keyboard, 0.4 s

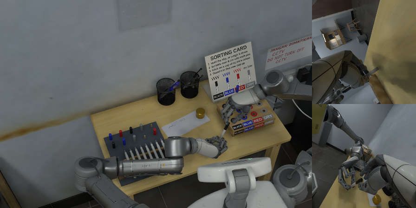R 251 1449 1094, -32 93 -16, -93 -35 -15, 18, tips 16 34 134, 26 70 136, 7 67 135, -11 44 71. L 209 1549 1069, 51 33 80, -79 -18 58, 4, tips 17 -40 134, 25 -61 136, 7 -61 135, -11 -40 64. Base. Camera 1602, -3 77 63, 100 3 0

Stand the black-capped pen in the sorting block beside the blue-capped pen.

R> a6 f17 s3 x2 L> x4
